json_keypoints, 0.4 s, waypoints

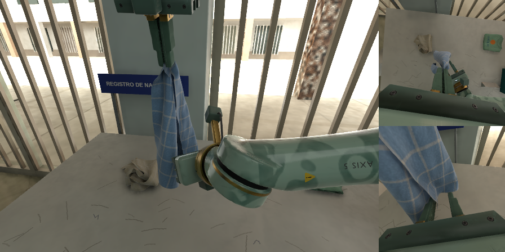R 564 64 194, 72 45 -53, 53 -85 1, 31. L 550 100 420, 34 0 -94, -13 -99 -5, 2. Base. Head 8 26. Camera 228 13 450, 89 13 -44, 14 -99 0
{"right": {"points": [477.1, 9.7, 257.3, 550.2, 85.0, 193.9, 577.1, 42.2, 194.3]}, "left": {"points": [509.5, 99.2, 532.6, 549.0, 88.7, 419.3, 551.8, 110.6, 420.4]}, "base": [0.0, 0.0, 0.000], "head": [0.140, 0.454]}

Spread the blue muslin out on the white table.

{"right": {"points": [478.7, 9.8, 256.6, 551.9, 85.2, 193.3, 578.7, 42.4, 193.6]}, "left": {"points": [509.3, 99.1, 532.8, 549.0, 89.7, 419.5, 551.5, 109.5, 420.5]}, "base": [0.0, 0.1, 0.000]}
